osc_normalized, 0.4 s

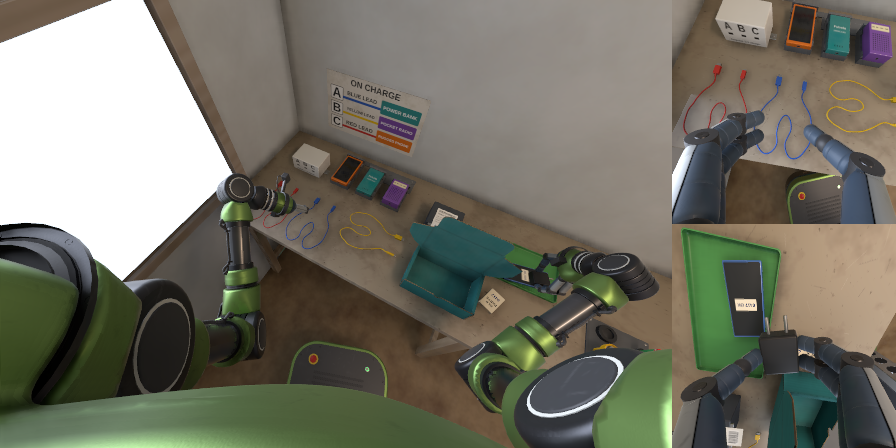R 443 -552 149, 0 0 -100, -100 5 0, 35, tips 0 -31 145, 12 21 146, -12 21 146. L 553 222 198, 56 -15 -82, -26 -97 0, 43, tips 0 31 145, 12 -30 147, -12 -30 147. Base. Camera 100 10 874, 51 9 -86, 17 -99 0

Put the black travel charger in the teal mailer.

[-0.322, 0.440, 0.101, 0.001, 0.011, 0.173, 0.68, 0.000, 0.000, 0.000, 0.000, 0.000, 0.000, 0.000, 0.000, 0.000, -0.001, 0.002, 0.000, 0.000, 0.000, 0.000, 0.31, 0.000, 0.000, 0.000, 0.000, 0.000, 0.000, 0.000, 0.000, 0.000, 0.000, 0.000, 0.000]
